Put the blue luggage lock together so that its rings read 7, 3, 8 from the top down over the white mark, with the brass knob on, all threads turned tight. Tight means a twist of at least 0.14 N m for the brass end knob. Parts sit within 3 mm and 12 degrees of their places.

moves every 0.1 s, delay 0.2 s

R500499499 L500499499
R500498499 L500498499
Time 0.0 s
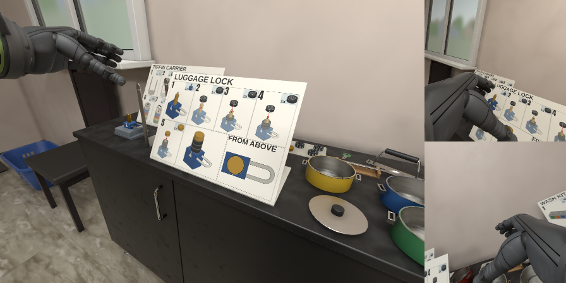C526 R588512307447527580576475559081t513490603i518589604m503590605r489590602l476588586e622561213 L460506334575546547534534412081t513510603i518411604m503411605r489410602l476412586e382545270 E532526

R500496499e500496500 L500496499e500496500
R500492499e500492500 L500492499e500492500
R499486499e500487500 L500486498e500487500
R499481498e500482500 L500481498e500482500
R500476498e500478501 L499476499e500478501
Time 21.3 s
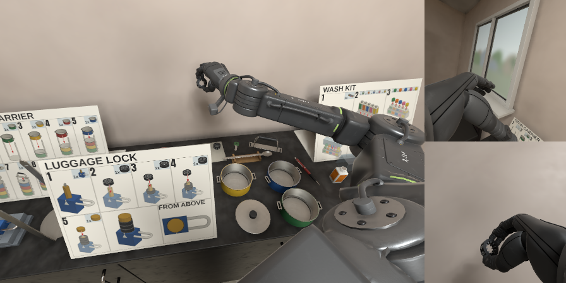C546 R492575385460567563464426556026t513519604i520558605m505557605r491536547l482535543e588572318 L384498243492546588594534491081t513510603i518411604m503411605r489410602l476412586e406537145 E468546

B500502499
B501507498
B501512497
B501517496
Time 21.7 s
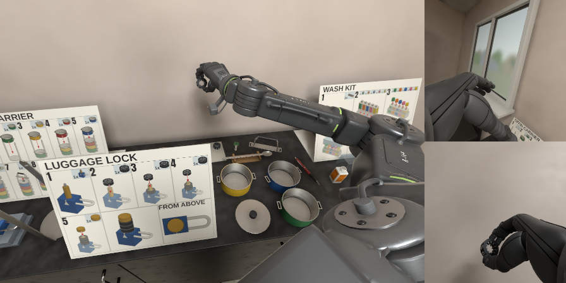C546 R492575385460567563464426556026t513519604i520558606m505557605r491536547l482535543e588572318 L384498243492546588594534491081t513510603i518411604m503411605r489410602l476412586e406537145 E468546

B502522494
B503527493
B503532492
B503536491
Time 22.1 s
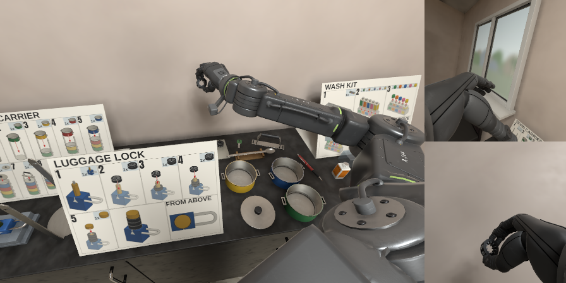C546 R492575385460567563464426556026t513519604i520558606m505557605r491536547l482535543e588572319 L384498243492546588594534491081t513510603i518411604m503411605r489410602l476412586e407537145 E468546

B503540489
B504544488
B505548487
B505551486
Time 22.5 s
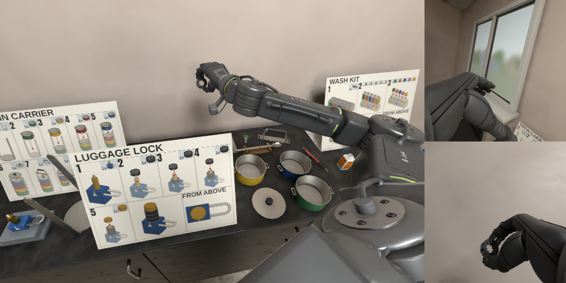C546 R492575385460567563464426556026t513519604i520558606m505557605r491536547l482535543e589572319 L384498243492546588594534491081t513510603i518411604m503411605r489410602l476412586e408537145 E468546

B505555485
B505558485
B506561484
B506564483
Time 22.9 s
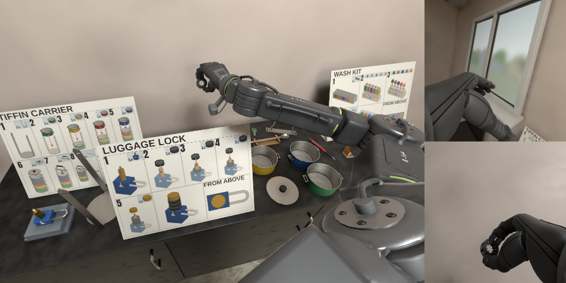C546 R492575385460567563464426556026t513519604i520558606m505557605r491536547l482535543e590572319 L384498243492546588594534491081t513510603i518411604m503411605r489410602l476412586e408537146 E468546

B507566482
B507567482
B507569482
B507571482
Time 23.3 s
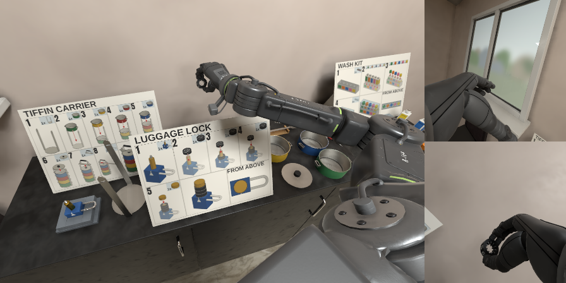C546 R492575385460567563464426556026t513519604i520558606m505557605r491536547l482535543e590572320 L384498243492546588594534491081t513510603i518411604m503411605r489410602l476412586e409537146 E468546

B507572481
R500499499 B507572481
B507572481
B507571481
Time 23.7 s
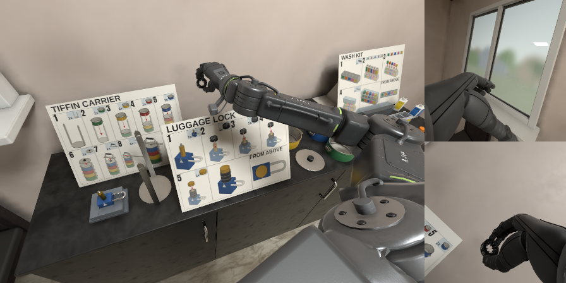C546 R492575385461567563464426556026t513519604i520558606m505557605r491536547l482535543e590572320 L384498243492546588594534491081t513510603i518411604m503411605r489410602l476412586e410537146 E468546

B507571481
B507570481
B507569481
B507568482
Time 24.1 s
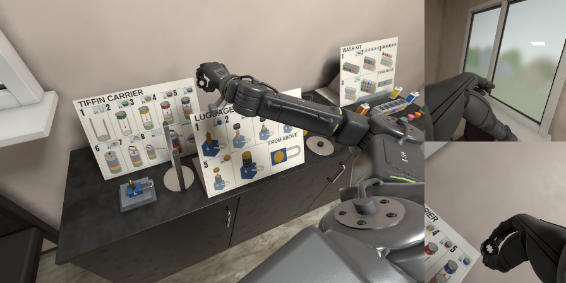C546 R492575385461567563464426556026t513519604i520558606m505557605r491536547l482535543e591572320 L384498243492546588594534491081t513510603i518411604m503411605r489410602l476412586e410537146 E468546

B506566483
B506564483
B506561484
B506558484
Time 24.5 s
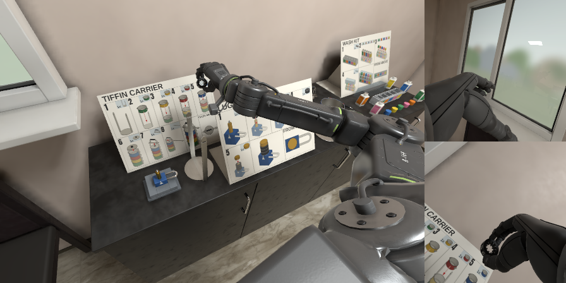C546 R492575385461567563464426556026t513519604i520558606m505557605r491536547l482535543e591572320 L384499243492546588594534491081t513510603i518411604m503411605r489410602l476412586e410537146 E468546

B505555485
B505552486
B505548488
B504544488
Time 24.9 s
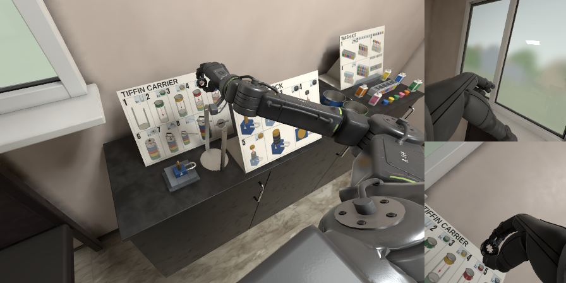C546 R492575385461567563464426556026t513519604i520558606m505557605r491536547l482535543e590572320 L384499243492546588594534491081t513510603i518411604m503411605r489410602l476412586e409537146 E468546

B503540489
B503536490
B503531492
B503527493
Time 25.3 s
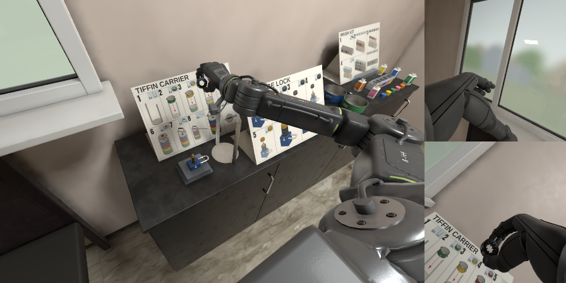C546 R492575385461567563464426556026t513519604i520558606m505557605r491536547l482535543e590572319 L384499243492546588594534491081t513510603i518411604m503411605r489410602l476412586e408537146 E468546

B502522494
B501517496
B501512497
B501507498
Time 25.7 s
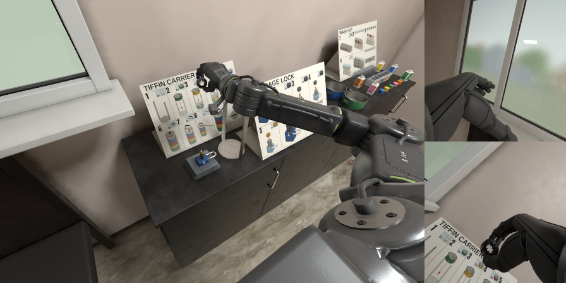C546 R492575385461567563464426556026t513519604i520558606m505557605r491536547l482535543e589572318 L384499243492546588594534491081t513510603i518411604m503411605r489410602l476412586e407537145 E468546

hold
hold
hold
hold
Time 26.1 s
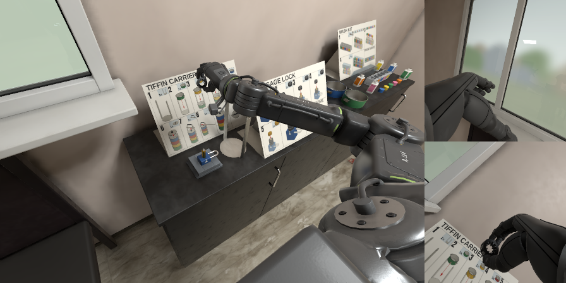C546 R492575385461567563464426556026t513519604i520558606m505557605r491536547l482535543e588572318 L384499243492546588594534491081t513510603i518411604m503411605r489410602l476412586e406537145 E468546

hold
hold
hold
hold
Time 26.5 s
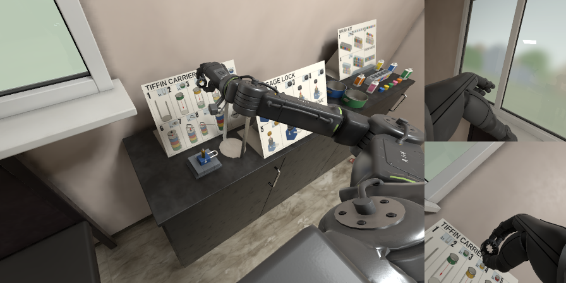C546 R492575385461567563464426556026t513519604i520558606m505557605r491536547l482535543e588572318 L384498243492546588594534491081t513510603i518411604m503411605r489410602l476412586e406537145 E468546

R500501491495500498500
R500504482490499495500
R499515472482498490500
R498528466476499487500i500494498m500498500
R497541468471503485500t501510498i500493498
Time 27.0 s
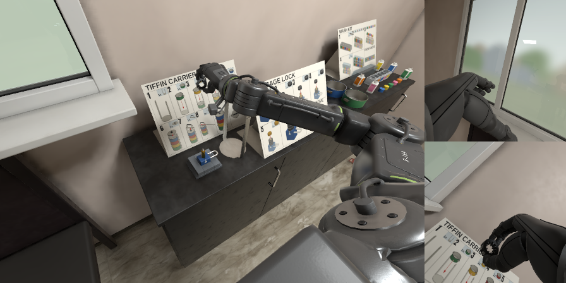C546 R492576383462570560463429559026t513519604i520558606m505557605r491536547l482535543e588571318 L384498243492546588594534491081t513510603i518411604m503411605r489410602l476412586e406537145 E468546

R497552474468509485500t501511498i499492498m500497500
R497559481466518487500t501512498m500496499
R497562487466527489500e460517520
R497564490468533492500e461499523
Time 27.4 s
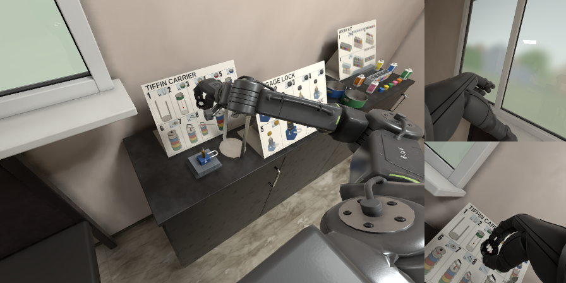C546 R491588373475589537456455578025t513520604i520557605m505557605r491536547l482535543e585571320 L384498243492546588594534491081t513510603i518411604m503411605r489410602l476412586e406537145 E468546

R498563493472536495500e463476526
R500558495481538498500e464462526
R503551498490538499500e463458524
R505540500497531499500e467466518
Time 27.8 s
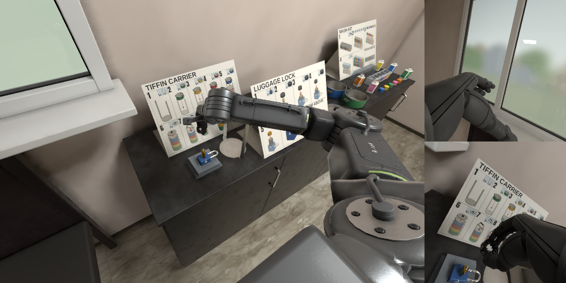C546 R490610368490599507483492598025t513520605i520558605m505557605r491536547l482535543e573573327 L384498243492546588594534491081t513510603i518411604m503411605r489410602l476412586e406537145 E468546

R505529501500523499500e473479512
R504517500e484489506
Re491496503
R502502499500502500500t502510498i499493498m499497499
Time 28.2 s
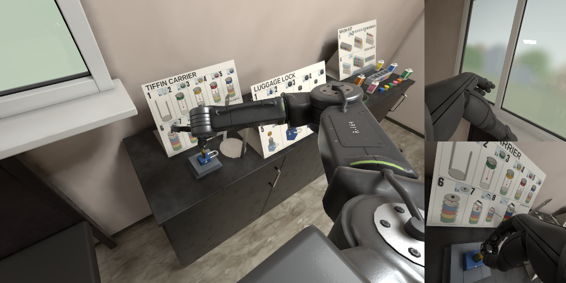C546 R491624368492600501519500598025t513520605i520558605m505557605r491536547l482535543e563562333 L384499243492546588594534491081t513510603i518411604m503411605r489410602l476412586e406537145 E468546

Rt502508498i499494498m499498499
Rm500498499
hold
R500501500i500494499
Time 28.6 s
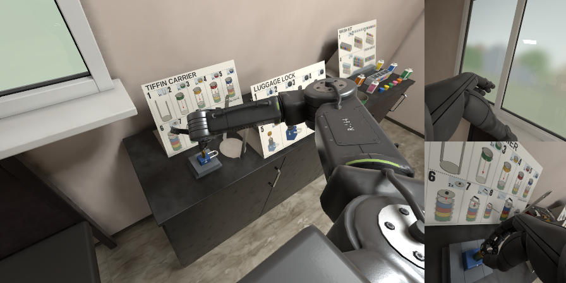C546 R491626368492600502524500597025t513520605i520558605m505557605r491536547l482535543e561560334 L384498243492546588594534491081t513510603i518411604m503411605r489410602l476412586e405537145 E468546

R501503499
R501505499500500499500e496500501
R501506499e494497502
R501507500500500499500
